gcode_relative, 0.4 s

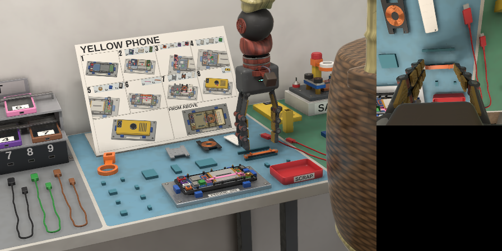R 534 6 850, 0 0 -100, -20 -98 0, 68. Base. Camera -623 825 1386, 83 -45 -33, -50 -87 -7

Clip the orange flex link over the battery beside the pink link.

G91 G1 X-0.8 Y0.5 Z-3.1 A0.0 B0.0 C0.0 S67.2
